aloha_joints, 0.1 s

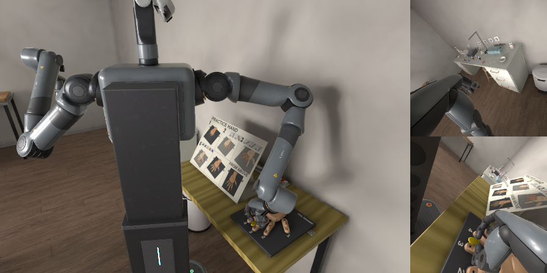R joints -12 86 -117 115 89 73 -49, -83 -371 47, 4 -7 -100, 94 34 1, 3, tips 17 31 108, 25 56 110, 6 45 64, -14 43 57. L joints -6 42 46 140 63 -110 10, 374 450 440, 0 0 -100, -100 0 0, 96, tips 17 13 122, 29 -106 123, 6 -107 125, -18 -107 121. Torso joints 807. Base. Camera -716 -105 716, 91 -9 -42, -10 -99 0
[-0.097, 0.739, 0.801, 2.437, 1.105, -1.920, 0.166, 1.00, 0.017, 0.013, 0.122, 0.029, -0.106, 0.123, 0.006, -0.107, 0.125, -0.018, -0.107, 0.121, -0.204, 1.494, -2.050, 2.015, 1.557, 1.273, -0.847, 0.03, 0.017, 0.031, 0.108, 0.025, 0.056, 0.110, 0.006, 0.045, 0.064, -0.014, 0.043, 0.057, 0.807, 0.000, 0.000, 0.000]

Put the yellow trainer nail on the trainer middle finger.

[-0.097, 0.739, 0.801, 2.437, 1.105, -1.920, 0.166, 1.00, 0.017, 0.013, 0.122, 0.029, -0.106, 0.123, 0.006, -0.107, 0.125, -0.018, -0.107, 0.121, -0.204, 1.480, -2.043, 1.997, 1.564, 1.269, -0.842, 0.00, 0.019, 0.046, 0.100, 0.024, 0.042, 0.101, 0.006, 0.045, 0.064, -0.013, 0.043, 0.057, 0.807, 0.000, 0.000, 0.000]
